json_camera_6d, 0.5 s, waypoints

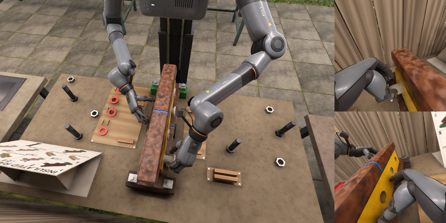R -72 -6 799, 86 35 37, -18 89 -41, 96, tips 17 -10 123, 29 103 124, 6 104 125, -13 40 66. L 17 175 641, -47 40 79, 14 -85 52, 31, tips 17 -23 124, 26 -70 125, 6 -70 125, -13 -40 67. Base. Camera 795, 0 -51 -86
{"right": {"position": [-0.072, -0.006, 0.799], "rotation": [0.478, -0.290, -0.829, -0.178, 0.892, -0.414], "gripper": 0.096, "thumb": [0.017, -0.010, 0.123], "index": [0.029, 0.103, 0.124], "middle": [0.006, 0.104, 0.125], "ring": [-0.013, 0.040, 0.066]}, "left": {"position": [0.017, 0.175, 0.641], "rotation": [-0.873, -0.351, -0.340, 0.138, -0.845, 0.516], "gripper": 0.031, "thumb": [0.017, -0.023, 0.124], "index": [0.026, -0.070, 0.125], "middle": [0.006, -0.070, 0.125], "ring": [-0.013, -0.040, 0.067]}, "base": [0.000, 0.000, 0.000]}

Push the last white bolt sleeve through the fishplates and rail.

{"right": {"position": [-0.064, -0.008, 0.799], "rotation": [0.483, -0.298, -0.823, -0.151, 0.898, -0.414], "gripper": 0.082, "thumb": [0.016, -0.010, 0.123], "index": [0.028, 0.088, 0.127], "middle": [0.006, 0.104, 0.125], "ring": [-0.013, 0.040, 0.067]}, "left": {"position": [0.062, 0.189, 0.655], "rotation": [-0.772, -0.325, -0.547, -0.008, -0.855, 0.519], "gripper": 0.013, "thumb": [0.017, -0.031, 0.122], "index": [0.025, -0.063, 0.124], "middle": [0.006, -0.064, 0.124], "ring": [-0.013, -0.041, 0.066]}, "base": [0.000, 0.000, 0.000]}
